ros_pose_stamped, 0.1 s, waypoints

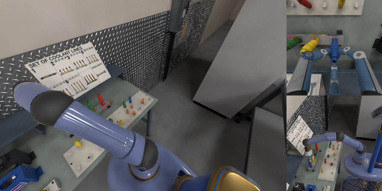R 593 159 159, -1 -2 -100, 49 87 -2, 24, tips 0 -19 146, 17 10 146, -18 10 145. Base. Camera -9 90 729, 43 -52 -74, -77 -64 0
pose: {position: {x: 0.5930, y: 0.1587, z: 0.1586}, orientation: {x: -0.256, y: -0.967, z: 0.009, w: 0.004}}
gripper: {position: 0.0238}
thumb: {thumb_x: 0.0000, thumb_y: -0.0193, thumb_z: 0.1460}
index: {index_x: 0.0173, index_y: 0.0097, index_z: 0.1458}
middle: {middle_x: -0.0177, middle_y: 0.0104, middle_z: 0.1455}
base: {forward: 0.0000, left: 0.0000, turn_left: 0.000}

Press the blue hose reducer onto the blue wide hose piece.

pose: {position: {x: 0.5930, y: 0.1591, z: 0.1434}, orientation: {x: -0.256, y: -0.967, z: 0.009, w: 0.004}}
gripper: {position: 0.0099}
thumb: {thumb_x: 0.0000, thumb_y: -0.0016, thumb_z: 0.1371}
index: {index_x: -0.0056, index_y: -0.0030, index_z: 0.1320}
middle: {middle_x: 0.0025, middle_y: -0.0024, middle_z: 0.1335}
base: {forward: -0.0001, left: -0.0001, turn_left: 0.000}
